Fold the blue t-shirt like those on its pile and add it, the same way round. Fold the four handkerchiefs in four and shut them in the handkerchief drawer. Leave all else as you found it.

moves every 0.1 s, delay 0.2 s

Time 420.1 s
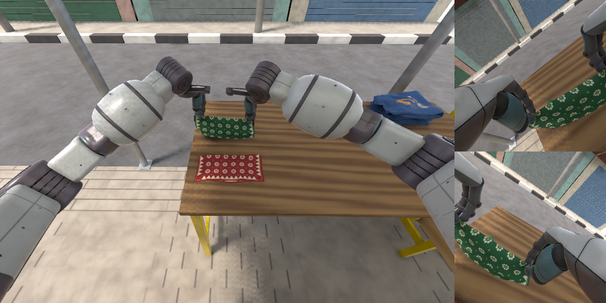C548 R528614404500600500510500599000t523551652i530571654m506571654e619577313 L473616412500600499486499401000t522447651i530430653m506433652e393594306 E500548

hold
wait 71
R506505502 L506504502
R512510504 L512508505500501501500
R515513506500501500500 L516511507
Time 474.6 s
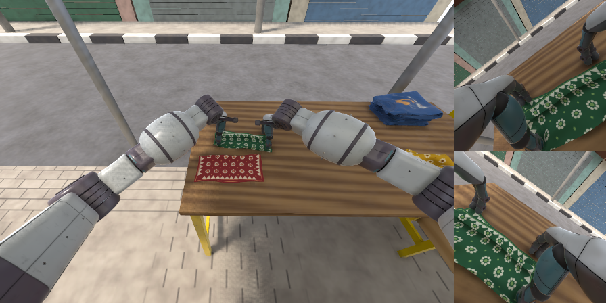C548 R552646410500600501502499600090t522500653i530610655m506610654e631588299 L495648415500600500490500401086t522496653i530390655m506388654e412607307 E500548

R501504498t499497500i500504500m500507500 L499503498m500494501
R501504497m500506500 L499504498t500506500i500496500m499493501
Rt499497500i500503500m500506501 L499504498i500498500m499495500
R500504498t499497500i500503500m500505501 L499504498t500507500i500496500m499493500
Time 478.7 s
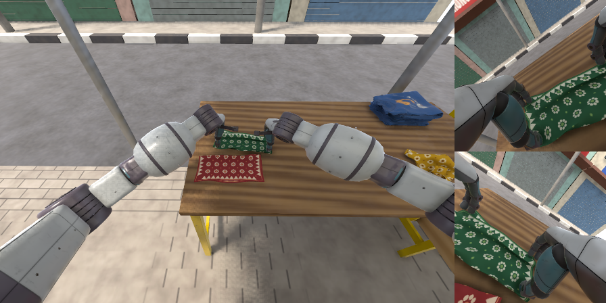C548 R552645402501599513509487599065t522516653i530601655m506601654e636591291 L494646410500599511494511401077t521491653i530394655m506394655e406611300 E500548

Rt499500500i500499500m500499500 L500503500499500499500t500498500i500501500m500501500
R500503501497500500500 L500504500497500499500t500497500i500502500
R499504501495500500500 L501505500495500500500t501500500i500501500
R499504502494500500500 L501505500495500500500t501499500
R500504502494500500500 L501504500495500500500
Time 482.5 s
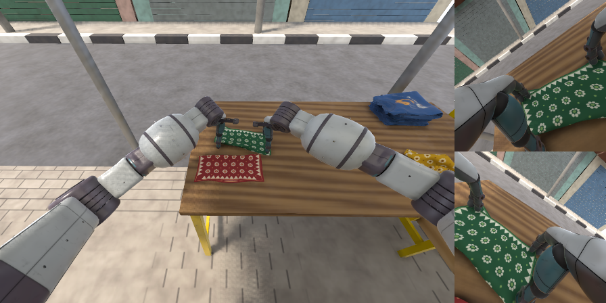C548 R552646406501600501509499600098t522498654i530614655m506620654e631590297 L495648413501600500493500400110t521506653i530376654m506375654e412609305 E500548

L499504501i500502500m500501500
Rt500507500i500495500
R501503501t500501499m500498500 Lm500501500
R501499501t500499499i500499499m500498500 L499499501m500502501
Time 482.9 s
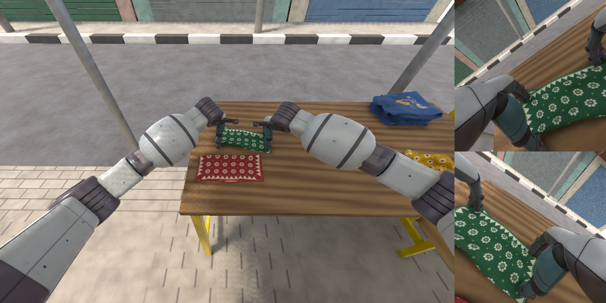C548 R552646406501600501509499600076t522513655i530605656m506613654e631590297 L495648413501600501493501400109t521506653i530378655m506376654e411609305 E500548

R500494501t500498499m500498500 L499495501
R500490501t500499499i500499499m500497500 L499490501m500502501
R500487500t500502500i500498500m500496500 L500487500t500499500i500502500
R501483497t500509500i500493500m500494500 L500482497t500495500i500505500m500504499
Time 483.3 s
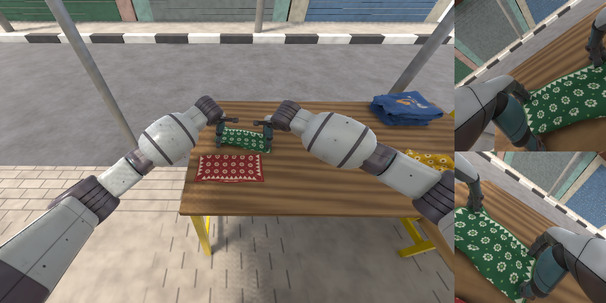C548 R552644406501600501509499600075t522512654i530603655m506611654e631589297 L495647413501600500493500400108t521506653i530379655m506377655e411609305 E500548

R501482496t500501500i500501500m500498500 L500483496t500492500i500508500m500507499
Rm500496500 L500489497t500490500i500509500m500509500
Ri500504500 Lt500495500i500505500m500510500
Lt500496500i500505500m500505500
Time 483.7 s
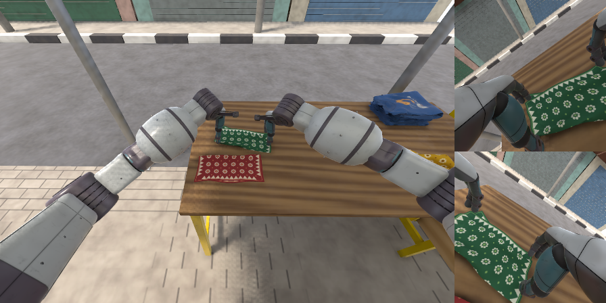C548 R552638405501600501509499600067t522516653i530600654m506607654e632587297 L495640412501600500493500400095t521500653i530385655m506383654e411607306 E500548

Rt500499500 Lt500496500m500504500
Lt500494500i500504500m500501500
Rt500501500 Lt500499500i500501500m500502500
R499496493500496500500t500504500i500496500m500496500 L498496497500503500500t500498500i500504500m500504500
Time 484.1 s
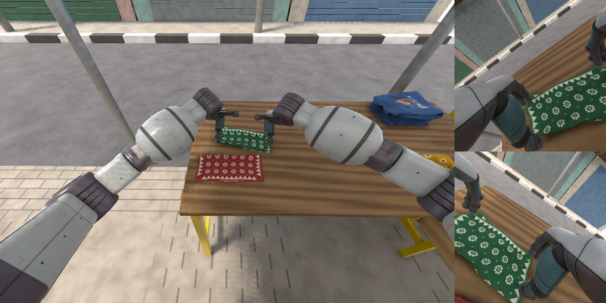C548 R552638405501600501509499600070t522513653i530603655m506604654e632587297 L495640412501600499493499400083t521494653i530391655m506390654e411607306 E500548

R497491483500490500500t500505500i500495500m500495500 L494491492500509500500t500496500i500507500m500508500
R496487475500486500500t500505500i500495500m500495500 L491486489500512500500t500492500i500510500m500510500
R495486472500484501500t500504500i500496500m500495500 L491485487500513500500t500489500i500505500m500505500
R495486472499484501500m500499500 L492485488500514500500t500496500i500505500m500505500
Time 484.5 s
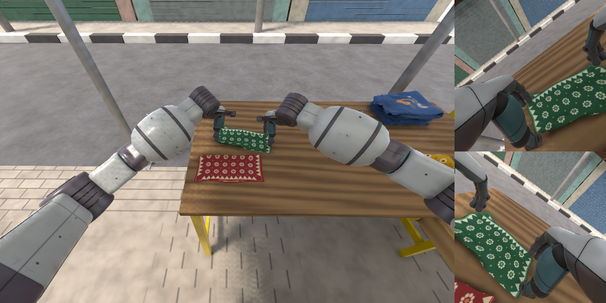C548 R551635400501600501499499600063t522517653i530599655m506600655e635586295 L493638410500600499485499401073t521490653i530397655m506396655e408606305 E500548

R496487473499484501500t500510499i500493499m500497499 L492486489500514500500t500497500i500503500m500504500
R496487474499484501500t500501500i500499500m500499500e518486487 L492486489500514499500t500497500
R496487474499484500500t500504500i500497500m500497500e517485489 L490487489500513499500i500502500m500501500
R495486473499484500500t500496500i500503500m500499500e515486489 L491486489500513500500t501490499i500507499m500503499
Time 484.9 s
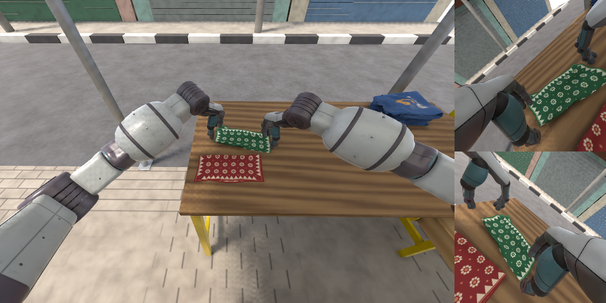C548 R549629389500600501477499597052t522523653i530594654m506597654e642582289 L490631405500600500466500406060t521483653i530403655m506403655e400603303 E500548

R495487473499484501500t500499500i500500501 L491486488499513500500t500499500i500501500m500501500
R492490475499484501500t500502500i500497500m500497500 L495489489499514500500t500497500i500503500m500504500
R487497479499483501500t500504500m500496500 L501496489499515500500t499497500i500504500m500504500
R483501483499483500500t500504500i500494499m500496500 L505501489499516500500t500496500m500505500
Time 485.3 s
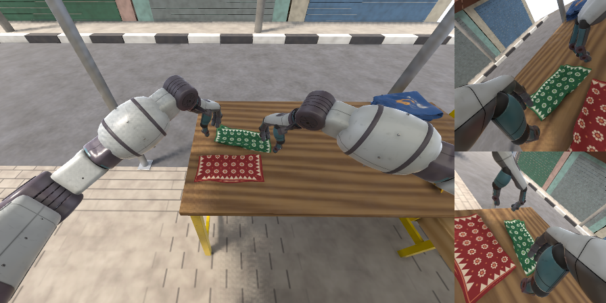C548 R547624378500600501455499589053t522522653i530595655m506595654e649577285 L486626400500600501449500414051t522477653i530407654m506405654e393599301 E500548

R482502484499483500500t500504500i500496500m500496500 L506502489499516500500t500496500m500504500
R482502483499482501500i500498500m499500500 L506502489499515499500t500497500m500501500
R482502483499482501500t500510498i500495499m500497499 L507501489500515499500t501491498i500505499m500503499
R482501483499483501500t499501500i500500501m500498500 L507501488500515500500t500501500i500499500m499500500
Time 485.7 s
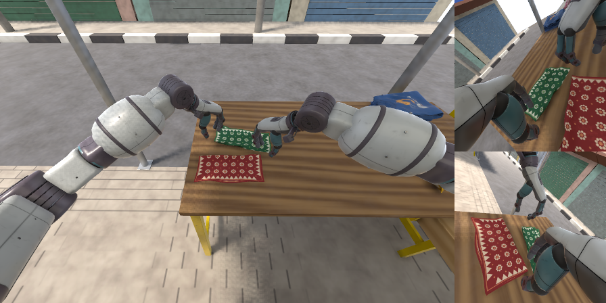C548 R540624370501600501434500576042t522526653i530588654m506590654e650576284 L488625395499600500431500428042t521473653i530412654m506411654e390598300 E500548

R482501484499483500500t500503500i500497500m500498500 L507501488499516500500t500497500i500502500m500502500e498495502
R482502484499483500500t500507499i500494499m500497500 L506502489499516500500t499504501i500498501m500500501
R481502484499483500500t500497501i500501500m500500501e494499509 L506501489499515500500
R482502483499483501500 L507501489499515500500
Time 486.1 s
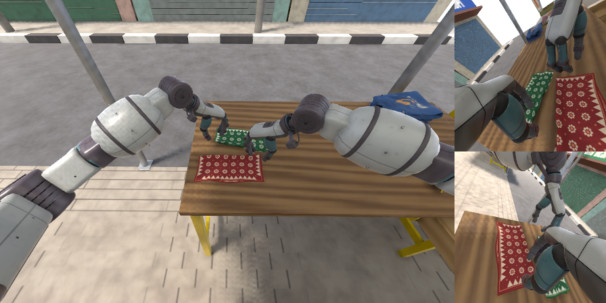C548 R533624363501600501418500557036t522531653i530586655m506588654e648576286 L491626390500600501416500445038t522470653i530413654m506412654e389597301 E500548

R482501483500483501500t500495501i500503501m500499501 L507500489500516500500t500500501
R479504486500483500500 L510504488499516499500t500498500i500501500m500501500
R474506492500484500500t500501500 L515507488498516499500t500494499i500504499m500502499
R471509496501486500500 L518510489498516500500t500497500i500501500m500501500
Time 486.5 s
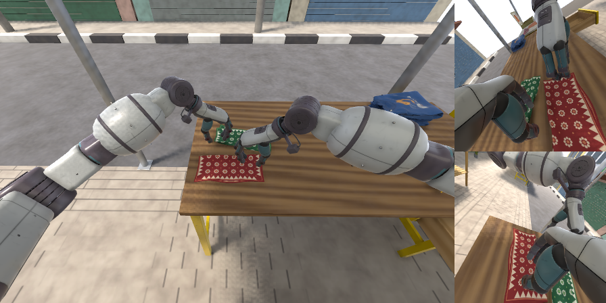C548 R525625356500600501406500535038t521529653i530587655m506587655e646576289 L494626386500600501406500466040t521472654i530412655m506412655e390596302 E500548

R471510496501486500500 L519510489498515500500t500501500m500501500
R471509496501486500500 L520510488498515500500t500502500
R471508495501486500500e477506519 L519510488498516500500
R478510497501489500500 L515511491498512500500
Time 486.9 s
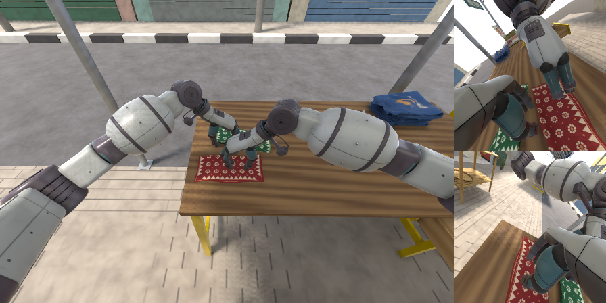C548 R513629354500600502401500514036t522529653i530586655m506586655e638580296 L501630380500600498401500488036t521469653i530414655m506413654e395597305 E500548

R490513499501495500500 L507513496
R498515500 L501515499
R500514499 L499515499500500500500
R500514499 L500514499
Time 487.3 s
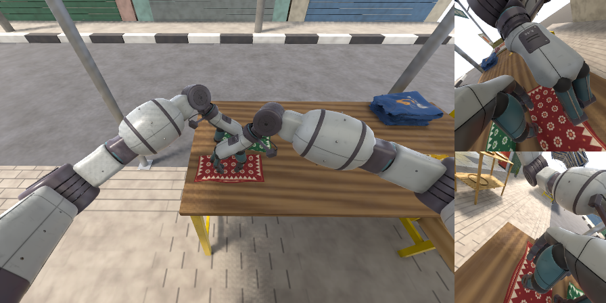C548 R506634353500600503400500501036t522530653i530586655m506586655e630583301 L506635377500600496400500501036t521470653i530414655m506413654e401599307 E500548

R500515500 L500514500
R500512501 L500511501
hold
L500501500
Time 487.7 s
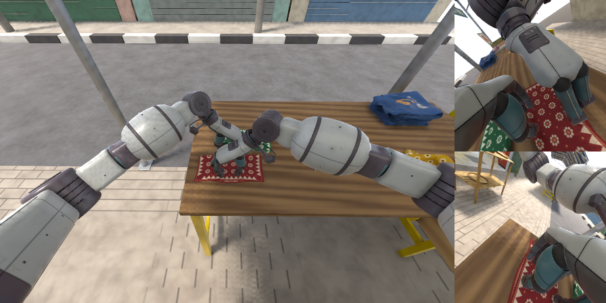C548 R506640353500600503400500502036t522530653i530586655m506586655e630586300 L506641377500600496400500501036t521470653i530414655m506413654e401601306 E500548

hold
hold
R501502500 L500502500
R502504502 L500505500
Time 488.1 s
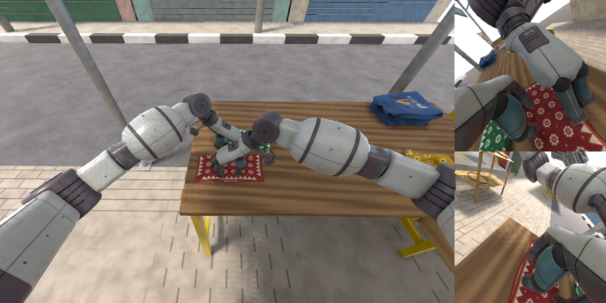C548 R506640353500600504400500502036t522530653i530586655m506586655e630587300 L506642377500600496400500501036t521470653i530414655m506413654e402602305 E500548

R503506503 L500507499
R503506503 L500507499
R503507502 L500507500
R503507502 L500507500
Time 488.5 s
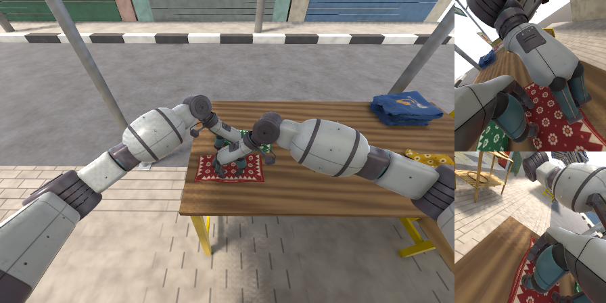C548 R507642354500600504400500502036t522530653i530586655m506586655e630587299 L506644377500600496400500501036t521470653i530414655m506413654e402603305 E500548

R502505502 L500505499
hold
L500500500
R500500500
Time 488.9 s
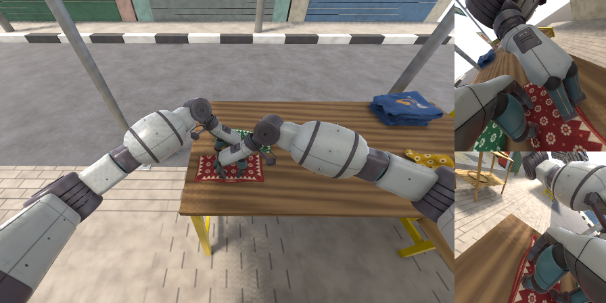C548 R508644355500600504400500502036t522530653i530586655m506586655e630588299 L506646377500600496400500501036t521470653i530414655m506413654e402604304 E500548

hold
R500501500 L500501500
R500502500 L500502500
R500503500 L500503500
R500503500 L500503500
R500503500 L500504500
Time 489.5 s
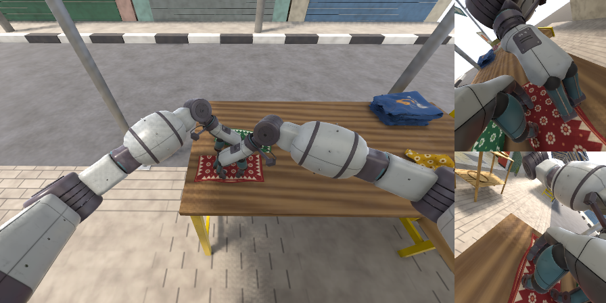C548 R508645355500600504400500502036t522530653i530586655m506586655e630588299 L506647377500600496400500501036t521470653i530414655m506413654e402604304 E500548

R500503500 L500504500
R500503500 L500504500
R500504501 L500504500
hold
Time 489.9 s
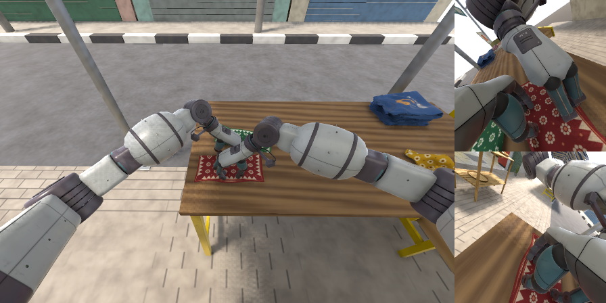C548 R508646355500600504400500502036t522530653i530586655m506586655e630589299 L506648377500600497400500501036t521470653i530414655m506414654e402604304 E500548

hold
Ri500501500
R500503500
hold
Lt500499501
Rt500501499
Lt501499501
L500505500m499500501
Rt500502500i500498500m500498499 Lt500498499i500502500m500502500
